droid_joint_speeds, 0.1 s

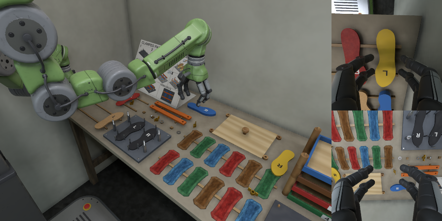R joints 16 3 73 37 120 148 14, 539 -328 241, 0 0 -100, 0 100 0, 58, tips 18 -37 147, 18 37 147, -18 37 147, -18 -37 147. L joints 37 -10 30 81 136 126 9, 378 416 41, 0 -1 -100, 0 100 -1, 56, tips 18 36 146, 18 -36 146, -18 -36 147, -18 36 147. Torso joints 795. Base. Camera -69 -735 709, 60 55 -59, 67 -75 -1

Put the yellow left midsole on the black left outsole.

[0.00, 0.00, 0.00, 0.00, 0.00, 0.00, 0.00, 0.54, 0.000, 0.000, 0.000, 0.000, 0.000, 0.000, 0.000, 0.000, 0.000, 0.000, 0.000, 0.000, 0.01, 0.00, -0.12, 0.00, 0.11, -0.18, 0.11, 0.55, 0.000, 0.000, 0.000, 0.000, 0.000, 0.000, 0.000, 0.000, 0.000, 0.000, 0.000, 0.000, 0.000, 0.000, 0.000, 0.00]
